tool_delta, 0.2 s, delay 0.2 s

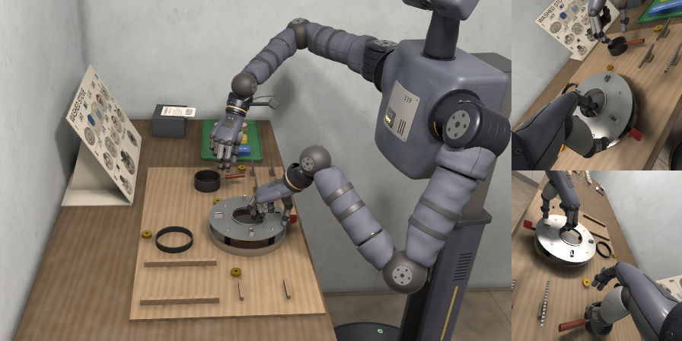R -32 762 1414, 0 100 0, -42 0 -91, 35, tips 15 22 124, 23 72 125, 6 71 125, -10 40 66, -21 39 60. L 83 800 1198, 5 100 1, 94 -4 -34, 45, tips 15 -16 124, 24 -76 125, 6 -77 125, -10 -43 56, -22 -42 51. Base. Camera 1732, 3 48 87, 100 -5 0

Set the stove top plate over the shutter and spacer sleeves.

R488430526500500509499t500500500m500501500r500500500l500500499 L501500509500500500485t505465489i499516497m499515496r500500500l500500500 B500500500
